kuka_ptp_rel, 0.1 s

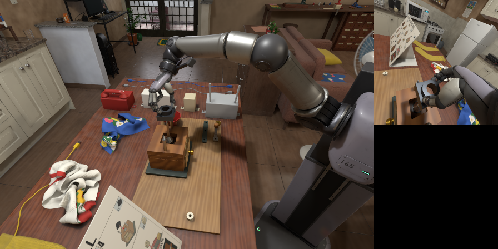R joints 144 24 -76 72 73 -86 -67, 385 -531 1122, 10 40 -91, 97 -24 0, 36, tips 12 14 104, 20 62 105, 6 63 105, -9 36 46. Torso joints 752. Base. Camera 713 -104 1501, -54 -54 -65, -70 72 -1

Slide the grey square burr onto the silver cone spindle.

PTP_REL {A1 -0.25, A2 -0.30, A3 0.24, A4 0.95, A5 0.18, A6 0.82, A7 -0.59}
GRIP(21.1)
